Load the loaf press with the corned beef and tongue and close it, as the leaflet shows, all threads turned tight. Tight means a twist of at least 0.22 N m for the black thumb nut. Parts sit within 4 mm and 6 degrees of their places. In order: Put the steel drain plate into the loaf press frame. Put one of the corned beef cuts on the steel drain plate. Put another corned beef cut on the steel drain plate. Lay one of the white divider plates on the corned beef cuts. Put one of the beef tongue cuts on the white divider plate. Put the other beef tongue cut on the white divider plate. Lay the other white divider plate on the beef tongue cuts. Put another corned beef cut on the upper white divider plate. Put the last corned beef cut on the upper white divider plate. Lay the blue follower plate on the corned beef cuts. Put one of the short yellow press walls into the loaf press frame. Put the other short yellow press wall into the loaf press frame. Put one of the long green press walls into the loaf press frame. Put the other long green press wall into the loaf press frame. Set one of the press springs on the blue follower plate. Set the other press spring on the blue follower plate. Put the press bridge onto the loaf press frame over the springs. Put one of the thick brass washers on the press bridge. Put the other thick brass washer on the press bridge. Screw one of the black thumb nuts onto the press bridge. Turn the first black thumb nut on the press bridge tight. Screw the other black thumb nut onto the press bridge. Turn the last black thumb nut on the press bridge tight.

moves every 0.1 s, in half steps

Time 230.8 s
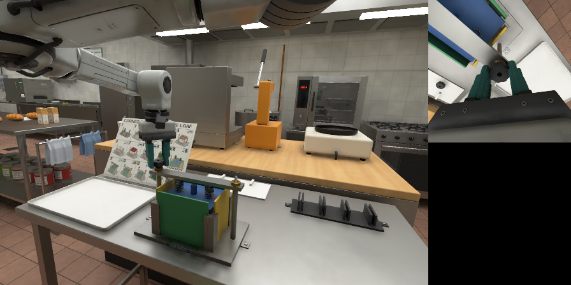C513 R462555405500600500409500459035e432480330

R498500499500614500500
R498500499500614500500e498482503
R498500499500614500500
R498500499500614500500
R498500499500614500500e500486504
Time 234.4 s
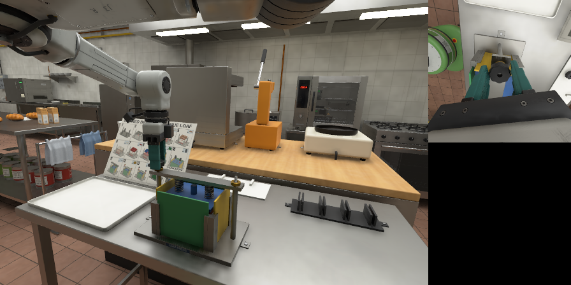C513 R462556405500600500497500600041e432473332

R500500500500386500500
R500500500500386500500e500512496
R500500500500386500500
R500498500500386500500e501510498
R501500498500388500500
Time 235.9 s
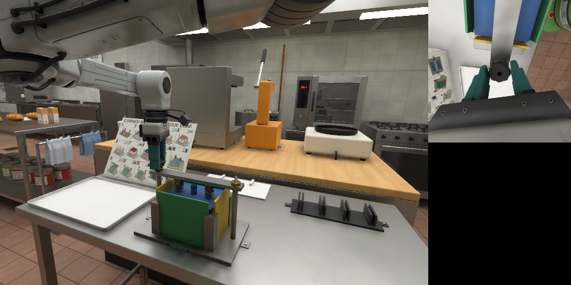C513 R462556405500600500502500400041e434487328

R500500500500386500500
R500500500499398502500
R500500500500416500500e506520499
R500498500500442500500
R500498500
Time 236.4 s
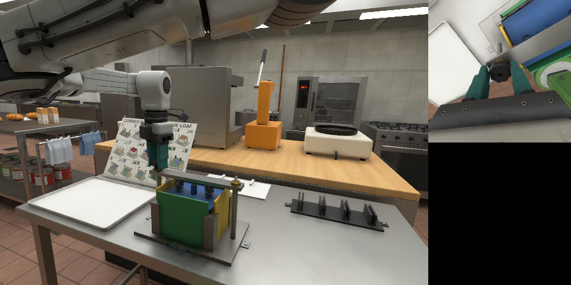C513 R462556405500600500575500434041e435492327

R502500501500494500500
hold
R500500500500500500460
hold
hold
hold
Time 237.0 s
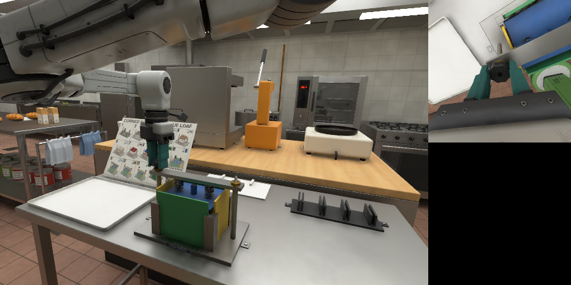C513 R462556405500600499577499436035e435492327

hold
hold
R500498500502518501500
R498498499502552501500
R498498499500584500500e493476503
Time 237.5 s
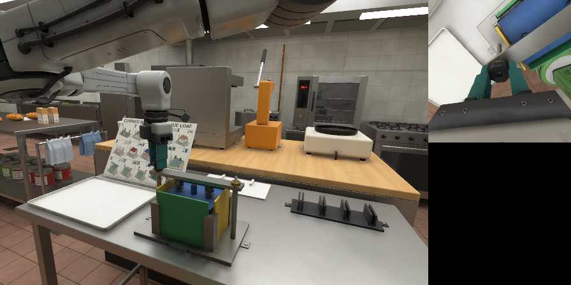C513 R462556405500600500559499419035e435492327

R498498499500602500500
R498498499502610501500e494470506
R500498500502614501500
R498498499502616501500
R498498499502614501500e495474504
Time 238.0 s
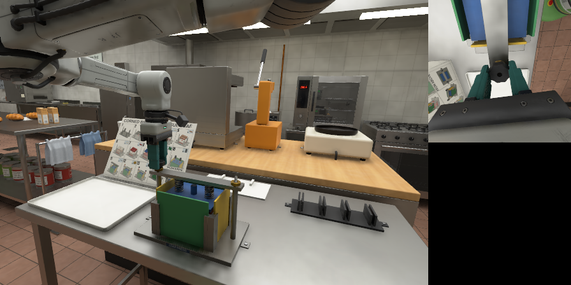C513 R462556405500600500462500408035e433485329

R498498499502614501500
R498498499502614501500
R498498499500614500500e497478505
R498500499500614500500
R498500499500614500500e496476502
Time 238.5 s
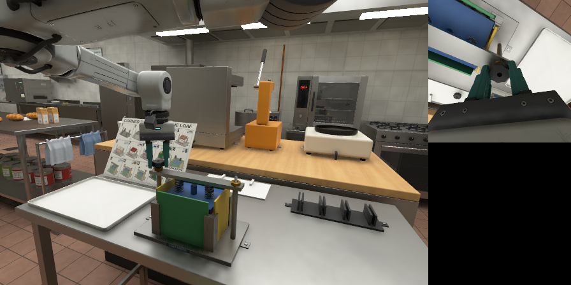C513 R462556405500600500401500486035e432480330

R498500499500614500500
R498500499501614498500
R498498499501614498500e499486502
R498498499500614500500
R498498499500614500500
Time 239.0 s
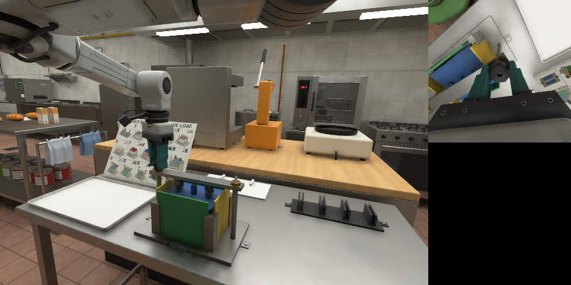C513 R463556405500600500438500579035e432475331

R498498499500614500500e500484504
R498498499500614500500
R498498499500614500500
R498498499500612500500e500486504
R498498499500612500500
